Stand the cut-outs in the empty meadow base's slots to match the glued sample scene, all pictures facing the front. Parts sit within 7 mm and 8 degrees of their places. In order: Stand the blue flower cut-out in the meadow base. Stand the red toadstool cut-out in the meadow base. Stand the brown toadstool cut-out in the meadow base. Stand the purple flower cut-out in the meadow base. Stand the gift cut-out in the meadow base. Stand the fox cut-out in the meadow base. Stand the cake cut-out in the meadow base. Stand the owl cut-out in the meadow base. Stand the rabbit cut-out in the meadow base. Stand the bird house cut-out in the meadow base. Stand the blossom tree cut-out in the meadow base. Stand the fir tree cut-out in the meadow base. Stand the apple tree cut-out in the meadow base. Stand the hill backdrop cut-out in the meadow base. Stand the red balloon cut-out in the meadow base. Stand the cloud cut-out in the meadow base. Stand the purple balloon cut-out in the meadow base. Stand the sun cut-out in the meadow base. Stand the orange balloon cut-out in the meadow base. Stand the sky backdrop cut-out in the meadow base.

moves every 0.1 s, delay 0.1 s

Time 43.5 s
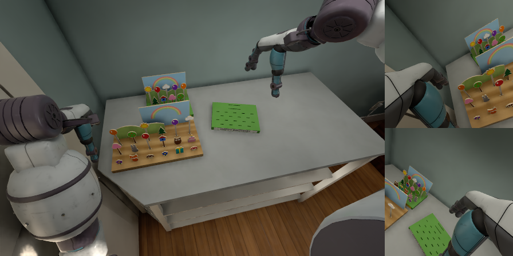C552 R552582369500600500468500595119t521486652i530630654m506630655e659535284 L417611331499600500533500406119t521513652i530370654m506370654e433648241 E481552

hold
B500499500
B499497501
B498494502
B498491503
B497488504
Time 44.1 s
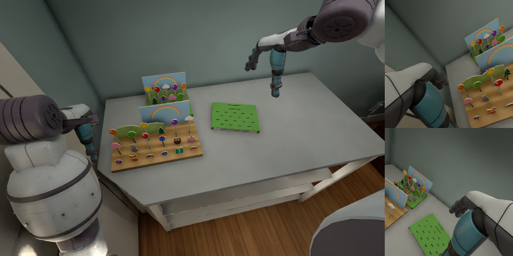C552 R552582369501600500468500595119t521486652i530630654m506630655e660535284 L417611331500600500533500406119t521513652i530370654m506370654e434648241 E481552

B496485505
B495482506
B495479506
B494476507
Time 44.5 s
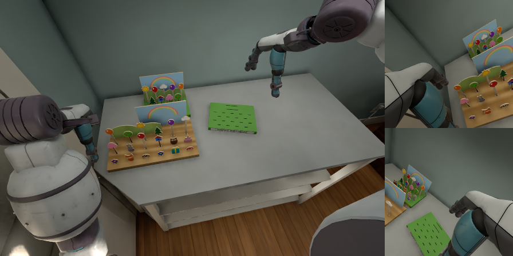C552 R552582369501600500468500595119t521486652i530630654m506630655e660535284 L417611331500600500533500406119t521513652i530370654m506370654e433648241 E481552

B494474508
B493472509
B493470510
B492467511
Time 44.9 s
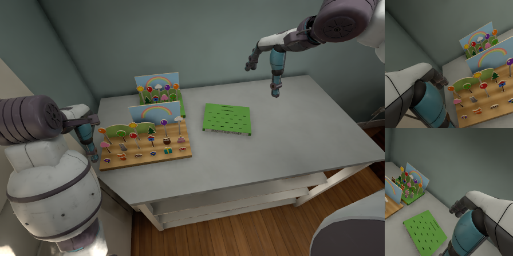C552 R552582369500600500468500595119t521486652i530630654m506630655e659535284 L417611331500600500533500406119t521513652i530370654m506370654e433648241 E481552

B492465511
B491464511
B491463512
B491462512
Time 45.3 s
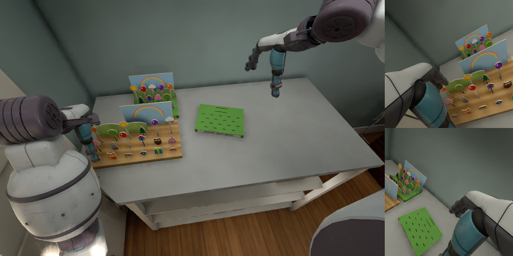C552 R552582369501600500468500595119t521486652i530630654m506630655e659534284 L417611331500600500533500406119t521513652i530370654m506370654e433648241 E481552

B490460513
B490460513
B490459513
B490459513
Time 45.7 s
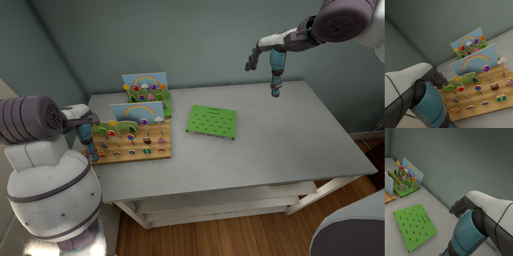C552 R552582369501600500468500595119t521486652i530630654m506630655e659534284 L417611331500600500533500406119t521513652i530370654m506370654e433648241 E481552

B490458513
B490459513
B490459513
B490460513
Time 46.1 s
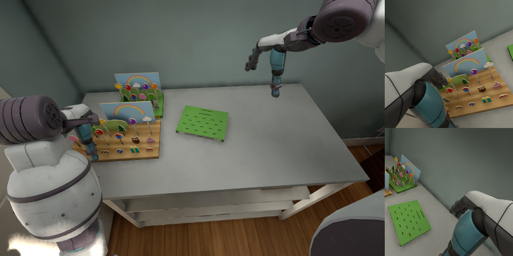C552 R552582369500600500468500595119t521486652i530630654m506630655e659534284 L417611331500600500533500406119t521513652i530370654m506370654e433648241 E481552

B491461513
B491462512
B491463511
B491465511
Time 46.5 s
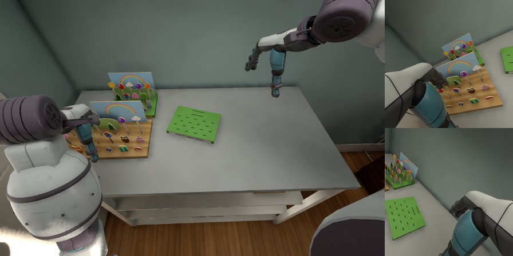C552 R552582369500600500468500595119t521486652i530630654m506630655e659535284 L417611331499600500533500406119t521513652i530370654m506370654e433648241 E481552

B492467511
B492468510
B493470509
B493473509
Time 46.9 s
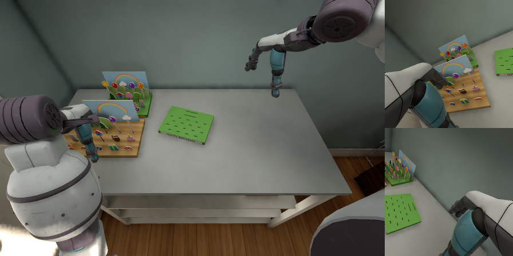C552 R552582369500600500468500595119t521486652i530630654m506630655e659535284 L417611331499600500533500406119t521513652i530370654m506370654e433648241 E481552

B494475508
B495478507
B495481506
B496483506
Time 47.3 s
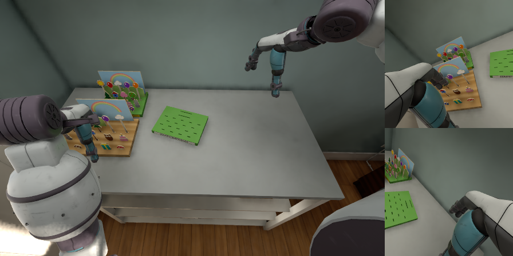C552 R552582369500600500468500595119t521486652i530630654m506630655e659535284 L417611331499600500533500406119t521513652i530370654m506370654e433648241 E481552

B496486505
B497489503
B498492502
B499495501
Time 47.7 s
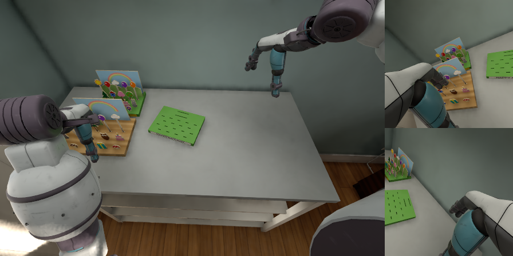C552 R552582369500600500468500595119t521486652i530630654m506630655e659535284 L417611331499600500533500406119t521513652i530370654m506370654e433648241 E481552

hold
hold
hold
hold
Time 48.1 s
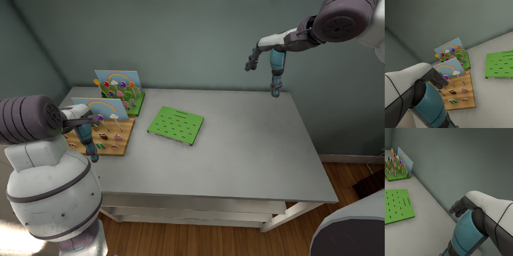C552 R552582369500600500468500595119t521486652i530630654m506630655e659535284 L417611331499600500533500406119t521513652i530370654m506370654e433648241 E481552

hold
hold
E510494
E535481
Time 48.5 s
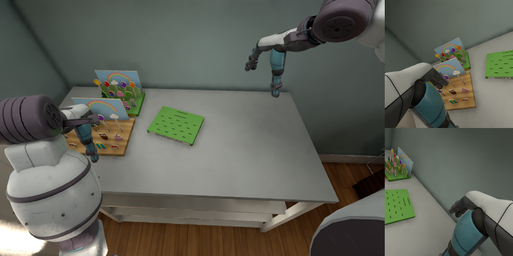C552 R552582369500600500468500595119t521486652i530630654m506630655e659535284 L417611331499600500533500406119t521513652i530370654m506370654e433648241 E481552

E566465
E589452
E592451
E573461
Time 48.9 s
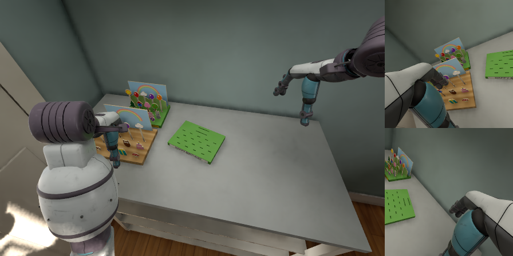C546 R579584352500600500489500599119t521486652i530630654m506630655e667537246 L439614343499600500513500401119t521513652i530370654m506370654e437650252 E493545

hold
hold
hold
hold
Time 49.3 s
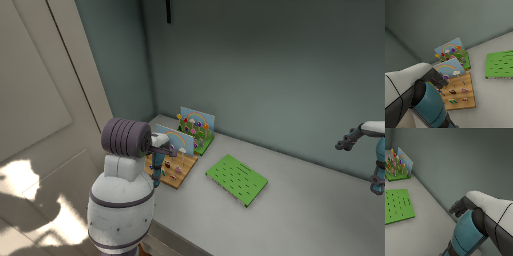C538 R607587326501600500514500599119t521486652i530630654m506630655e665540202 L469616352499600500488500401119t521513652i530370654m506370654e444653264 E507538

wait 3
Lm500501500
Li497500500m500518500
Li494500500m500549485
Li493500499m502567457
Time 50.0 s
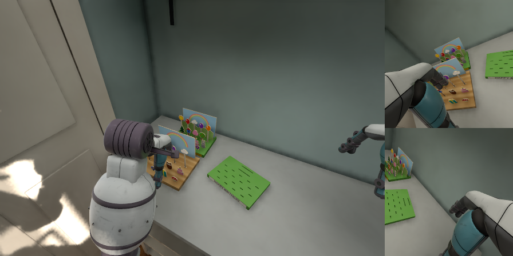C538 R608587325501600500514500599119t521486652i530630654m506630655e665540201 L470616352499600500487500401119t521514652i530370654m506371654e444653264 E507537

Li494500499m503555442
Lm503527455
Li499500500
Lm500501493
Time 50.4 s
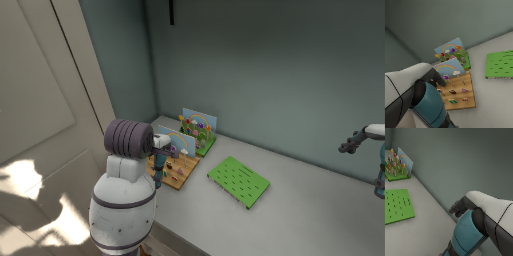C538 R608587325501600500514500599119t521486652i530630654m506630655e665540201 L470616352499600500487500401086t521514652i522371653m508445600e444653264 E507537

hold
hold
L500499511501503500500t500497501i500509502e487497508
L500498522502506500500t500494502i500513502e472493517
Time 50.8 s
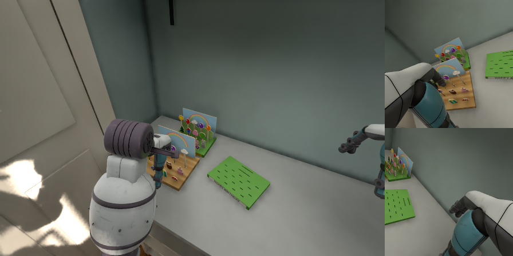C538 R608587325501600500514500599119t521486652i530630654m506630655e665540201 L470616352500600500487500401085t521514652i522371653m508446593e444653264 E507537

L500496533503509499500t500491501i500514501e460488525
L500496540504511498500t500490501i500512500e452484529
L500495546504512498500t500489500i500510500e456481530
L500495550505514498500t500490500i500510500
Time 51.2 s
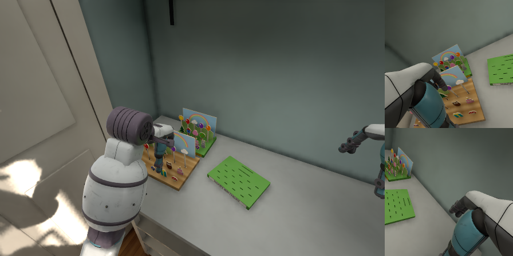C538 R608587325500600500514500599119t521486652i530630654m506630655e665540200 L470615366500600504474504404066t522503654i522388654m508446593e429648274 E507537

L501493552505515497500t500490500i500511500
L501495553505514497500t500490500i500511500
L501494553506514496500t500490500i500511500
L500494553506514496500t499490500i500511500
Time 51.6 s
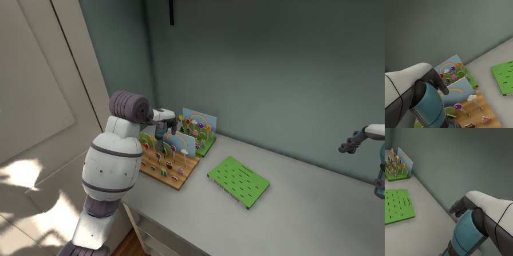C538 R608587325501600500514500599119t521486652i530630654m506630655e665540201 L471613388504599509455510411047t522491654i522402655m508446593e422641286 E507537

L499494553505514496500t500491500i501511500
L500494553505514496500t500490499i501512500
L500494553505514496500t500490499i501512500e504476530
L500494552505514496500t500490500i501512500e506474530
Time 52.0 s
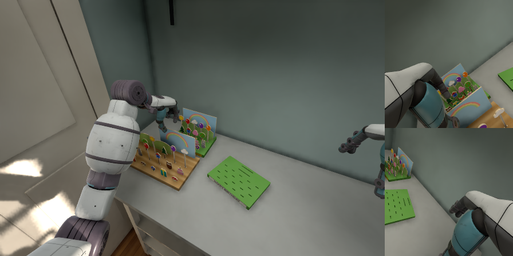C538 R608587325501600500514500599119t521486652i530630654m506630655e665540201 L471611407510599513440517421031t521481653i523414655m508446593e421631298 E507537

L500494547505512497500t500490500i501505500
L500495540504510497500t500490500i501504500
L500496531503508497500t500490500i500502500
L500497524503507498500i499500500
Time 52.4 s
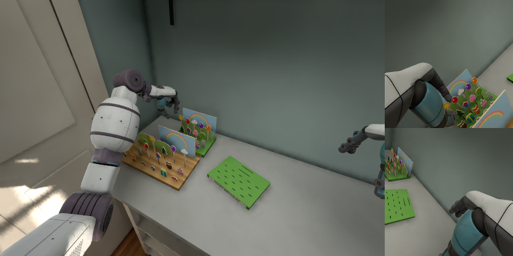C538 R608587325501600500514500599119t521486652i530630654m506630655e665540200 L471608428518597515427523435012t521467653i524424655m508446593e423620310 E507537

L501498514t500493498i501510497m500500499
Lt500501500i500501500m500500501
Lt500498500m500500501
Lm500500501
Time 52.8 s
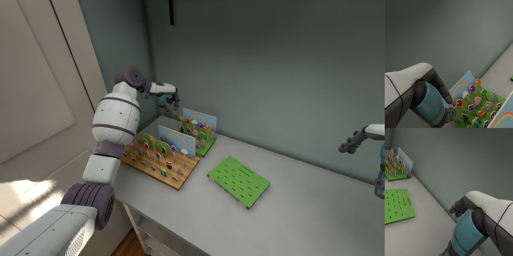C538 R608587325501600500514500599119t521486652i530630654m506630655e665540200 L472608433520597516425526439004t522461652i524429654m508446593e424615315 E507537

L499498499t500497501
L498493496500498500500t501491498i502510497m500500498
L496489491500496500500t500498500i500499500m500500499
L491497481499493501500
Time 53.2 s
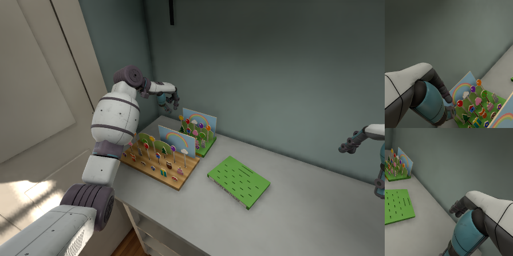C538 R608587325500600500514500599119t521486652i530630654m506630655e665540200 L471606432520597517426526438000t522456652i525431654m509446592e423616314 E507537

L486510471499491501500t499503501m500500501
L482523464499489501500
L481529461498488501500e490537459
L481532459498488501500e492536456
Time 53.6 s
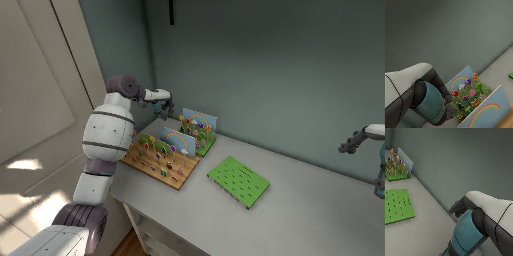C538 R608587325500600500514500599119t521486652i530630654m506630655e665540200 L465611420516597518435524428002t521458653i524425655m509446593e419625305 E507537

L482532459498488501500e491533454
L481533459498488502500e491530453
L481533460497488502500
L481534460497488501500
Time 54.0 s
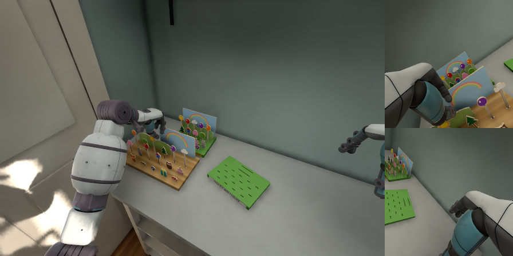C538 R608587325500600500514500599119t521486652i530630654m506630655e665540200 L456624403511598519449522417002t521458653i524425655m509446593e415640285 E507537

L482533462498488501500
L486533469498489501500
L490531478498491501500
L494528487498494501500e506510476
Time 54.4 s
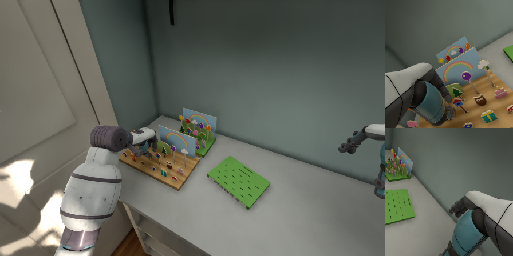C538 R608587325500600500514500599119t521486652i530630654m506630655e665540201 L450638389507598518463519409002t521458653i524425655m509446593e413649265 E507537

L497523494499497501500
L499513499
hold
hold
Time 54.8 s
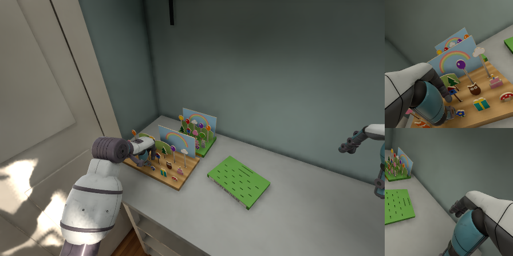C538 R608587325500600500514500599119t521486652i530630654m506630655e665540200 L448646386506598517467518407002t521458653i524425655m509446593e414653257 E507537

hold
L501506498
L502511496
L502517496
L502518497
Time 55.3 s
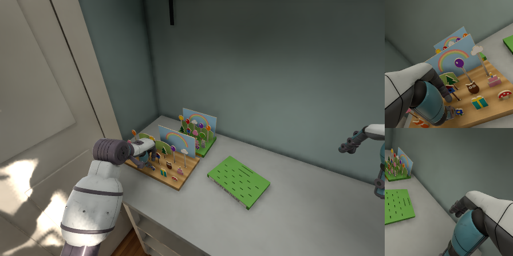C538 R608587325501600500514500599119t521486652i530630654m506630655e665540200 L448648385506598517466518407002t521458653i524425655m509446593e414653256 E507537

L501517498
L500513499
L499507500
hold
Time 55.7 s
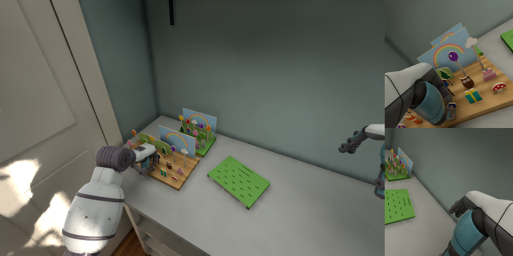C538 R608587325501600500514500599119t521486652i530630654m506630655e665540201 L449655384506598517466518407002t521458653i524425655m509446593e415654252 E507537

hold
hold
Lt500496500i500503500
Lt500495500i500504500
Lt500495500i500504500
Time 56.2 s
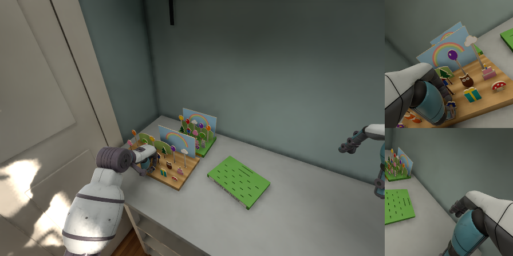C538 R608587325501600500514500599119t521486652i530630654m506630655e665540201 L449655384506598517466518407000t521457653i524427655m509446593e415654251 E507537

Lt500495500i501505500
Lt500496500i501505500
Lt500496500i501505500
Lt500498499i500502499
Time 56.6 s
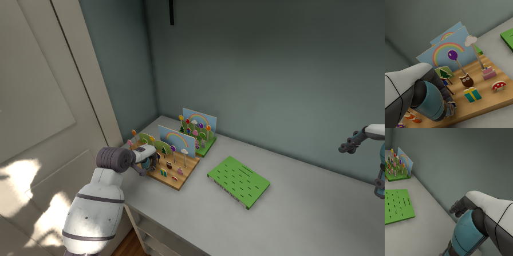C538 R608587325501600500514500599119t521486652i530630654m506630655e665540201 L449655384506598517466518407000t522452654i525431655m509446593e415654252 E507537

Lt501494497i501506497m500500498
Lt501489496i502510496m500501496
Lt501488496i502511496
L501495500m500500496
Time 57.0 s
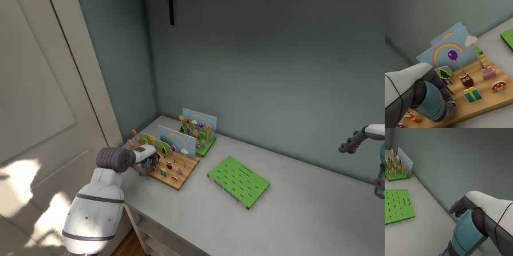C538 R608587325501600500514500599119t521486652i530630654m506630655e665540200 L449655384506598517466518407000t522451653i525432655m509446590e415654251 E507537

L500487500m500500496
L501477500m500500496
L503469500500501500500m500500496
L512464498500502500500e504495519
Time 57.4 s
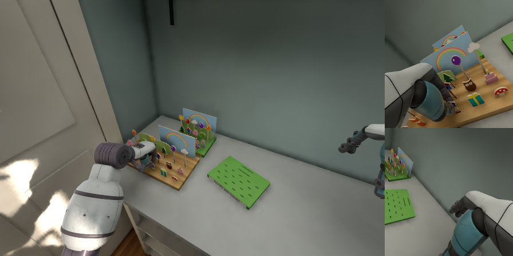C538 R608587325501600500514500599119t521486652i530630654m506630655e665540201 L449648384506598517466518408000t521450653i525432655m509446586e414654254 E507537

L525462495499504500500m500500496e510495523
L539469492499505500500e516496521
L549480491499506501500m500500496e516497517
L554492489499506501500e504496514
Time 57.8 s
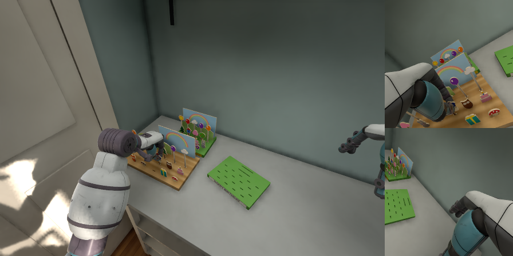C538 R608587325501600500514500599119t521486652i530630654m506630655e665540201 L461635382506598516461517410000t521450653i525432655m509446581e418652262 E507537

L556498488499505500500m500499498e504497511
L556502488498505500500e512499509
L557502488499506500500e507495513
L557503488499506500500e508496513
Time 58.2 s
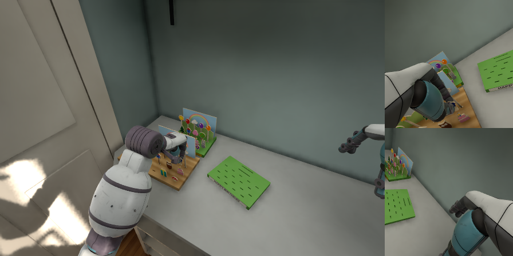C538 R608587325501600500514500599119t521486652i530630654m506630655e665540201 L485634377506599514454515412000t521450653i525432655m509445579e422651267 E507537

L555503488499506500500e507495516
L556503488499506499500e509493518
L556502489499505500500e506490521
L555505489499505500500e509490520
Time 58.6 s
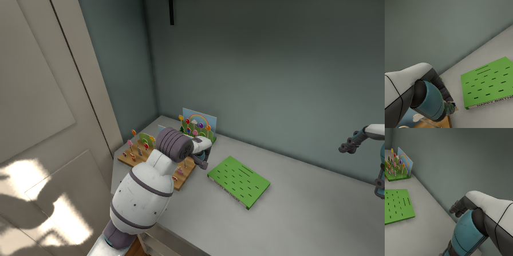C538 R608587325501600500514500599119t521486652i530630654m506630655e665540200 L508635371506599512447514416000t521450653i525432655m509445579e425648274 E507537

L552510489499506500500e506490520
L543518491499506499500e501493514
L529525494499504499500e500498504
L516526497499503499500
